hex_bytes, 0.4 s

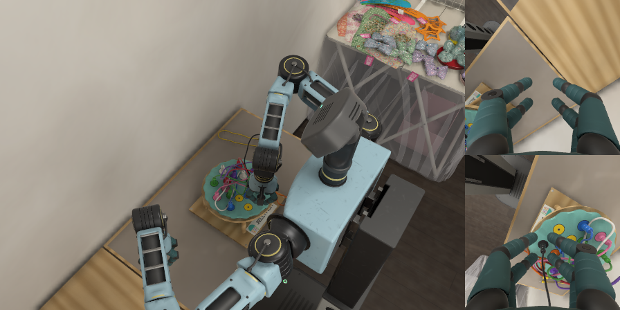R 98 1160 733, 1 100 8, -99 0 15, 14, tips 19 -15 131, 19 15 131, -19 16 131, -19 -16 131. L -201 1130 507, 0 100 0, -98 0 -19, 30, tips 18 23 131, 19 -23 131, -19 -23 131, -19 23 131. Base. Camera 1360, 0 79 61, 100 0 0

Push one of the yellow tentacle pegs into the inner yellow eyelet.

91E800665802809800E06800800800800800800800800800800800800800800800800800800BC0800800800800800800800800800800800800800800800
